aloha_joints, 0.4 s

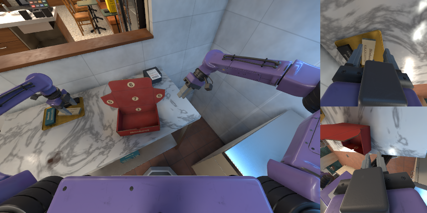R joints 120 41 53 92 -9 -78 29, 504 -117 173, -21 53 -82, 29 -77 -57, 21. L joints 123 75 42 81 -53 -91 -60, 486 544 70, 0 0 -100, -100 -3 0, 63. Torso joints 807. Base. Head 0 55. Camera 122 0 612, 57 0 -82, 0 -100 0
[2.147, 1.317, 0.741, 1.422, -0.926, -1.583, -1.049, 0.67, 2.096, 0.715, 0.924, 1.606, -0.162, -1.361, 0.509, 0.22, 0.807, 0.000, 0.000, 0.000, -0.001, 0.961]

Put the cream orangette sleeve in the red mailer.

[2.271, 1.563, 0.746, 1.536, -1.029, -1.740, -0.966, 0.67, 2.062, 0.631, 0.973, 1.588, -0.157, -1.357, 0.512, 0.22, 0.807, 0.011, 0.000, -0.041, -0.001, 0.961]
